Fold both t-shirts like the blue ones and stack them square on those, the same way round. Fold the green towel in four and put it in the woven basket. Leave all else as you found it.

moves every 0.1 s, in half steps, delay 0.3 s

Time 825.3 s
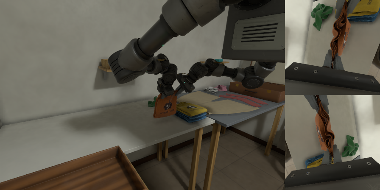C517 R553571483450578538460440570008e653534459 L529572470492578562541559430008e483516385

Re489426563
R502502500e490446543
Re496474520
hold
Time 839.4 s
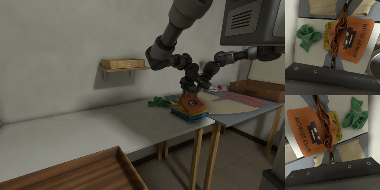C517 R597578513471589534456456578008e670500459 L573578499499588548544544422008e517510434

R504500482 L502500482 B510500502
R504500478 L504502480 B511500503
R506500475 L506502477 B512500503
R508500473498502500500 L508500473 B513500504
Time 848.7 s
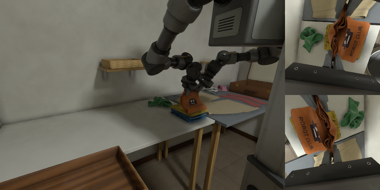C517 R599572509470586542458449575008e684506474 L576572496499583556542551425008e513517439

R524454458516504505500 L524452458516504505500e532564427
R526460456514504505500 L524460452516502505500e527550439
R526472452512502503500 L526468452516502505500e521528466
R522484458508502503500 L523482460510500505500e518518478
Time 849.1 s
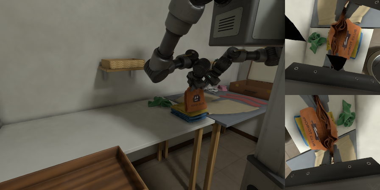C517 R604562500470579554462438569008e692508471 L581563487499576565538561430008e518528427

R518494470506500501500 L518492470e517512485
R509498485 L511498483e509506491
Le504502498
hold
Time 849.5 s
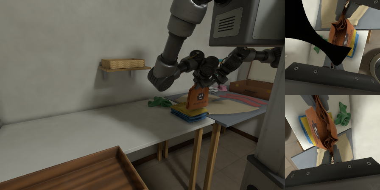C517 R609558492469574559464433565008e697509468 L585558479497571571537567435008e522533422

L498500500502500500500
R500498500 L500500500
hold
hold
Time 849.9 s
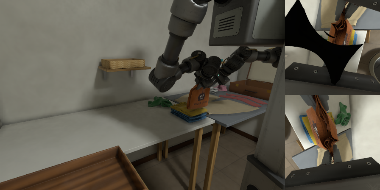C517 R609558491469574559463433565008e698509468 L586558478497570571537567435008e522533421

hold
hold
hold
hold
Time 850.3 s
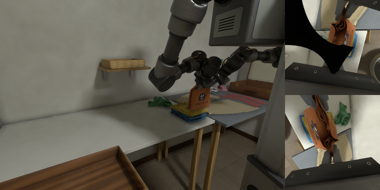C517 R609558491469574559463433565008e698509468 L586558478497570571537567435008e522533422

hold
hold
hold
hold
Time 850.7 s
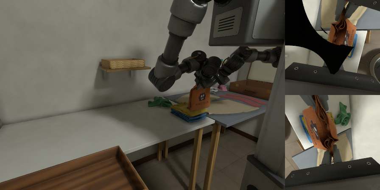C517 R609558491469574559463433565008e698509468 L586558478497570571537567435008e522533422

hold
hold
hold
hold
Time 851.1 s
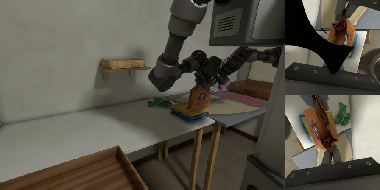C517 R609558491469574559463433565008e698509468 L586558478497570571537567435008e522533422

hold
hold
hold
hold
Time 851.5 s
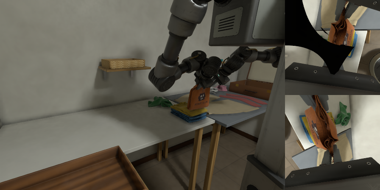C517 R609558491469574559463433565008e698509468 L586558478497570571537567435008e522533422

R505506492498500500500 L505508492498500500500
R509516485496500500500 L511518485496500500500
R509526487492498499500 L509528487492498499500
R504532498490496497500 L504532498490498499500
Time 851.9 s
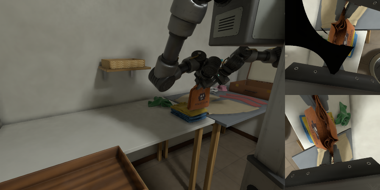C517 R610559491469575559463433565008e698509468 L586559478497571571537567435008e522533422

R493534515488496497500e489496507 L491534515488496497500
R482532530486498497500e477492516 L482532530486498497500
R477530538486498497500 L477530538486498495500
R477530538488498497500 L477530538488498497500
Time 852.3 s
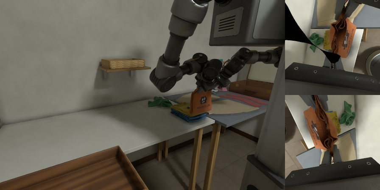C517 R611565490469579553461439569008e699509468 L587565477497575566539562431008e523533422

R479530534490498497500 L479528536490498497500
R481528534490498499500 L483528534490498497500
R481526534490498499500 L481528534490498497500
R483526534490498499500 L479528534490498497500
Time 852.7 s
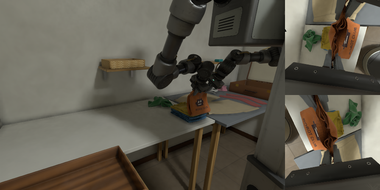C517 R606572498470584545459446574008e693508471 L582571485498581559541554427008e519529427

R484520527492498499500 L482520528492500499500
R490514519 L490514519494500499500
R495506508498500498500 L495506510
hold
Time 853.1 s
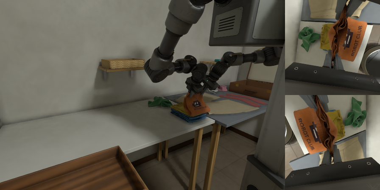C517 R602577505470587539457452576008e687507472 L578577491498585553543549424008e516523433

hold
hold
hold
hold
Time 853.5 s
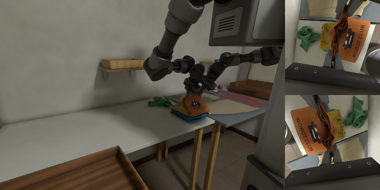C517 R602578506471588538457453577008e685507473 L578578493498585552543547423008e515522434

R497508506496498500500 L496510504496500498500
R493518515492498499500 L493520513492498499500
R488530523490498499500 L488530521490498499500
R484538525488498499500 L486536527488498499500
R484542527486498499500 L484542529486498497500
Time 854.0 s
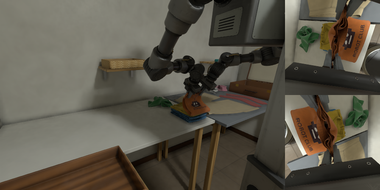C517 R601579507471589536456454577008e684507473 L577579493499586551543546423008e515522435

R482542528486498497500 L484542527486498497500
R484542527486498497500 L484540525486498497500
R484542525486498495500 L484542525486498495500
R486542527486500495500 L486544525486500495500
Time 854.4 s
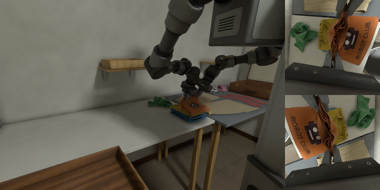C517 R598587512471592528455461581008e675507474 L574587499499591542545538420008e517520438

R486542525486500495500 L486542523486500495500
R490534519488498497500 L490532519490500497500
R493524513 L493524513492500499500
R499512506498500498500 L496512504
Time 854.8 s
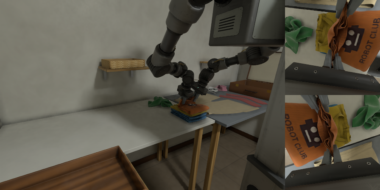C517 R595596518474595518453471584008e660506474 L571596504501594533547529416008e521518441

hold
L500500500
hold
hold
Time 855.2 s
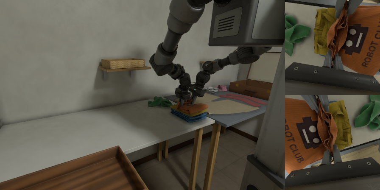C517 R594600520474596513452476584008e652505474 L570600506502596529547525415008e523517443

hold
hold
hold
hold
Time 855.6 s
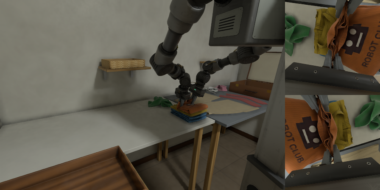C517 R594600520475596513452475584008e652505474 L570600507502596529547525415008e523517443

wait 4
R496498504502500502512 L498498504502498500512
R493496511504500502528 L495496510504498502528
R491494515504500504500 L491494515504500504500
R489492517506500503530 L489492517506502503537
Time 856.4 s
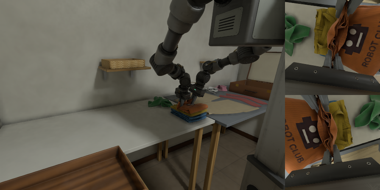C517 R594600520475596514452475584008e653505474 L570600507502596529547525415008e523517443

R491490517508500503500 L489490517508500503500
R491488515508500503516 L491490515508500505522
R491488515506500505500 L491488515508500505500
R492488519508500505519 L491488517508500503519
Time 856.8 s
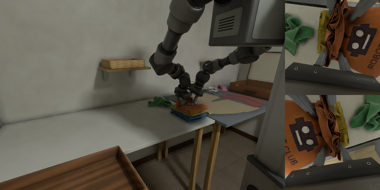C517 R592598523472594517453471583052e653505474 L568598510500594533547529416051e522517443

R488484523508500505500 L488486523506500503500
R484482523508500503500 L486484525506500503500
R489488517 L490486519504500504500
hold
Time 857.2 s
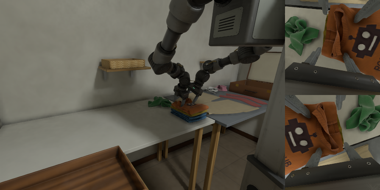C517 R590596526469592523454465581085e654504475 L566596513497592538546535418085e521515444

hold
R500500500
hold
hold
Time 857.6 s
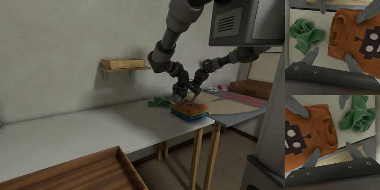C517 R588594529468591525454462580085e653503475 L564594516495591540545538419085e521514445

hold
R502476500502502502497 L500492500502500500500
R504454498504506504495 L500482500502500500497
R508438497503512506500 L498470500504500502500e486490505
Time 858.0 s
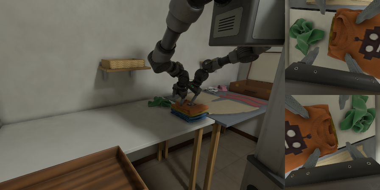C517 R588594529468591525454462580085e653503475 L565594516495591540545538419085e521514445

R507438493501518506500 L498464500504500504496
R510444495497524506500 L496462498504500504500
R507452491491528507500e527492508 L496464498504500502500
R511456491489532509500e525492506 L496464498506500497500
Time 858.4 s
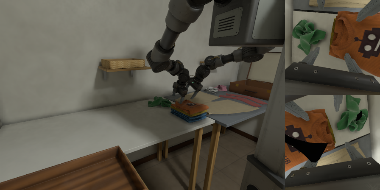C517 R590583529468590530462459583080e663502477 L564589516494590543545541420081e518513446

R511458489491532509496 L496464496506502496495
R517462489491532509500 L497464492506504496500
R515462485489530507500 L499466490507504493500
R519466482489530507500 L499466488507502493500
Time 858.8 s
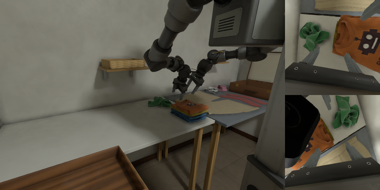C517 R592574527469590531483463591077e669502478 L563581516495589546545543422076e514512445

R516468481489532509500 L499466486507502493496
R518472480489532509500 L498468482507504493500
R520472480489532509500 L498468480507504493500
R524478476489532507497 L500466480505504494500
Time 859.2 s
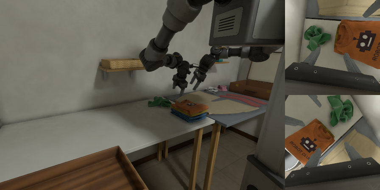C517 R595567524471590531506469595076e673503477 L563574513500586551545545423072e508512442

R524480474491532507500 L500466478505504494496
R524482472491532507500e518500498 L502468474508504495500
R526486472489530507500e522492504 L500470472507502493500
R528490470489532509500e527486508 L502470472507502493500
